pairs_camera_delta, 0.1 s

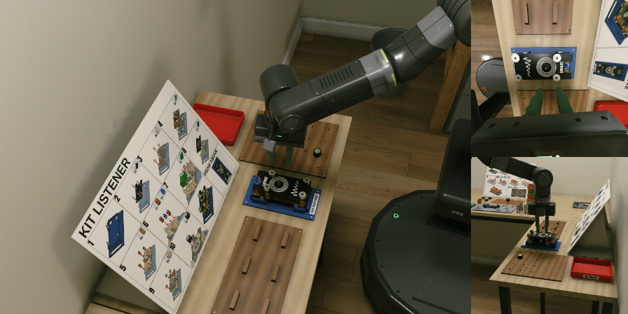R 106 2 1148, 8 62 78, -97 -14 20, 27. Camera 995, -8 -62 -78

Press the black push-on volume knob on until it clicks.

position x=+21 y=-12 z=+13 rotation rx=-1.4 ry=-11.4 rz=-14.3 grip=+3
